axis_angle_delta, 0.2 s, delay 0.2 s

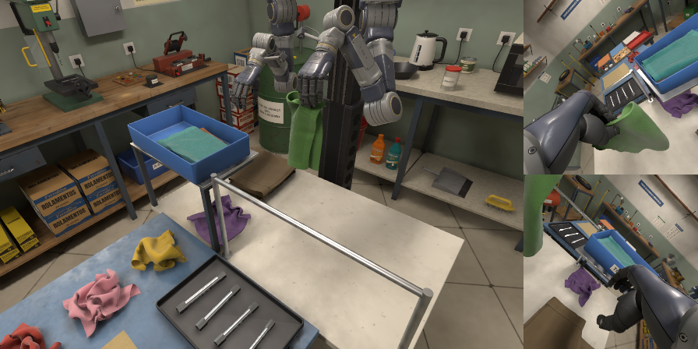R 407 -87 382, 17 4 -98, 96 23 18, 60, tips 15 9 124, 21 84 126, 4 84 125, -12 85 122, -27 87 109. L 440 208 482, 11 1 -99, -99 -13 -11, 1, tips 16 -35 125, 21 -52 126, 2 -51 127, -13 -47 122, -28 -49 110. Base. Camera 1129 740 845, -55 -59 -58, -71 70 -5

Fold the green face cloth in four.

right position: 0.0 0.1 0.0; gripper: 6.1; thumb: 0.0 0.0 0.0; index: 0.0 0.0 0.0; middle: 0.0 0.0 0.0; ring: 0.0 0.0 0.0; little: 0.0 0.0 0.0
left position: 1.5 -2.1 5.7; rotation: 0.06 -0.93 -0.37 2.0; gripper: 0.0; thumb: 0.4 -4.3 -2.3; index: -0.3 2.6 -1.3; middle: 0.3 1.4 -0.8; ring: 0.0 0.0 0.0
base: 0.0 0.0 0.0
